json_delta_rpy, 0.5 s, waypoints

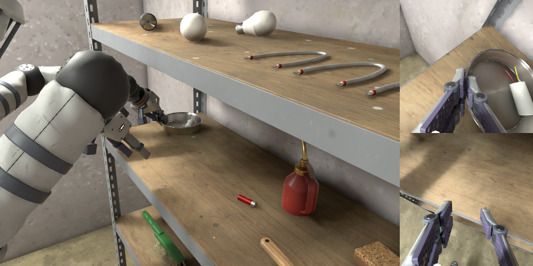R 413 106 109, 57 22 -80, 36 -93 0, 44. L 638 425 39, 66 29 -70, 63 -72 30, 3. Camera 149 -626 498, 48 78 -41, 85 -52 0

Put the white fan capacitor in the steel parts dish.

{"right": {"position": {"x": 0.2, "y": 0.0, "z": 0.1}}, "left": {"position": {"x": 1.3, "y": 0.3, "z": 0.0}, "rotation": {"roll": 0.0, "pitch": 0.0, "yaw": 0.1}, "grip": 0.31}}
